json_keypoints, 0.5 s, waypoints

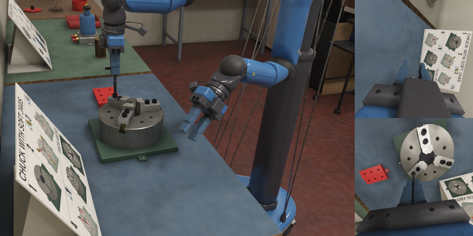R 630 125 224, 0 0 -100, 3 100 0, 7. L 480 449 165, 66 39 -64, 70 -1 72, 30. Base. Camera 791 1251 685, -28 -83 -49, -96 29 6
{"right": {"points": [630.2, 124.8, 344.4, 629.7, 111.6, 224.3, 630.6, 139.1, 224.4]}, "left": {"points": [400.8, 402.9, 242.4, 497.7, 449.1, 183.3, 463.0, 449.5, 147.6]}, "base": [0.0, 0.0, 0.000]}

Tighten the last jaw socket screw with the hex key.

{"right": {"points": [630.1, 122.9, 344.3, 638.8, 117.5, 224.4, 621.3, 127.3, 224.3]}, "left": {"points": [400.5, 403.0, 242.4, 497.5, 449.2, 183.4, 462.8, 449.6, 147.7]}, "base": [-0.1, 0.0, 0.000]}
